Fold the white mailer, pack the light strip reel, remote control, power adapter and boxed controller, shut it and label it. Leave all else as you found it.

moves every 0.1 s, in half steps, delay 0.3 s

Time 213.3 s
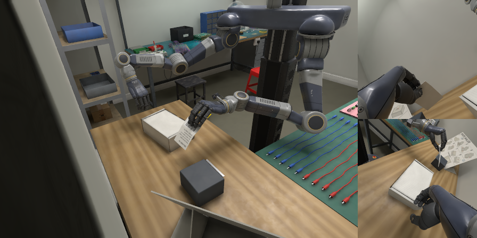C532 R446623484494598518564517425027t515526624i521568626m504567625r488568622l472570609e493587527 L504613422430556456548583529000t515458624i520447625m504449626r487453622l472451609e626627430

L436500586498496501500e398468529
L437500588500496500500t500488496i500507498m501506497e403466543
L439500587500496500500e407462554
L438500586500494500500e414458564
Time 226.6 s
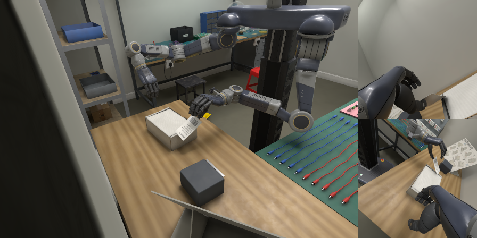C532 R455618509494598518564517425052t515513624i521580625m504581625r487581622l472583609e493584565 L509617442433556452545583533035t515486625i521436625m504436625r487435622l472428610e623631439

L505504502i500505500m500505500r500505500l501506500
L505504502i500506500m500505500r500505500l501506500
L505504502i500506500m500505500r500505500l500506500
L505504502t500492499i500501499m500500499r500505500l500509500
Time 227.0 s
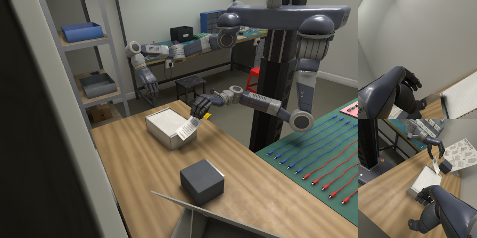C532 R455618509494598518564517425052t515513624i521580625m504581625r487581622l472583609e493584565 L509618443432556452545583533029t515486625i521442626m504442625r487442622l472435610e624631439

L505502502t500488499i500502498m500500499r500504500l500508499
Lt501485498i500503498m500500499
Lt501489498
Lt500491498i500505499m500504499r500503500l500503500
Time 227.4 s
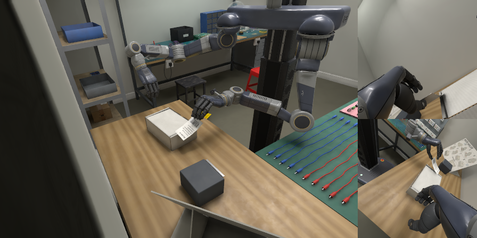C532 R455618509494598518564517425052t515513624i521580625m504581625r487581622l472583609e493584565 L510619443433556452545583533021t515484625i521448626m504447625r487448622l472443610e625632440

Lt500494499i500505499m500505499
Lt500495500
R504498498t500504500i500496500m500495500r500496500l500495500 Lt500496500i500504500m500504500
R501500488t500512500i500488500m500488500r500488500l500487500e495488496 Lt500495499i499504499
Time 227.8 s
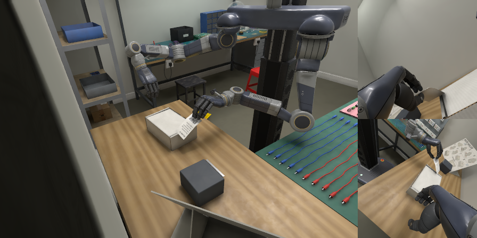C532 R455618509494598518564517425052t515513624i521580625m504581625r487581622l472583609e493584565 L510619443433556452545583533004t516469622i521451624m504448624r487451622l472449609e625632440

R499504476500502500500i500488500m500488500r500488500e491480491 L502496499t500494499i499506498m501504500
R497506472t500503500i500498500m500499500r500494500l500495500e492486484 L498478496
R497506472500502500500t501507499i500497499m500498499r500497500l500498500 L495458494t500493499
R499504471t500499500i500499500m500499500 L486452498t501492498m500503499
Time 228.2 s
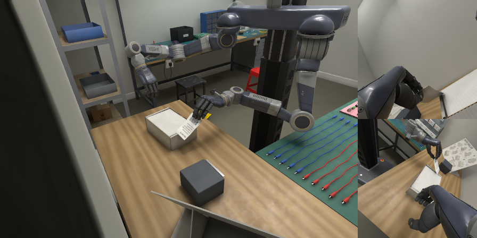C532 R455618508494598518564517425043t515518624i521575626m504575626r487576622l472577609e492583565 L510619443433556452545583533000t516466623i521454624m504452624r487453622l472451609e625632440

R499504471498502501500t500503499i500495499m500496499 L475456508500498500500e441478476
R498504474499504503500t500501500i500499500m500498500 L458472528500494500500t501492498e416470485
R498506474t500503500m500499500 L443490547498492501500e401468504
R498506474500502500500t500500501 L437498557498492501500e400466520
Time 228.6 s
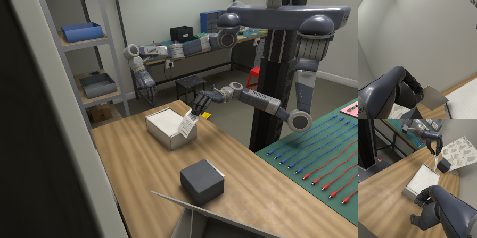C532 R454620502495598518563517424029t515526624i521569625m504570625r487568622l472570609e491581561 L508612442433556452545583533000t516466623i520454624m505454625r487453622l472451609e620630438

R499504471t500502500i500499500m500499500 L437500557500492500500e404462531
R499504471500502500500t500499500i500500501 L437502557500492500500e411460541
R500504473 L437502557500492500500e418460551
R500504473501504502500 L438502559500492500500e424458559
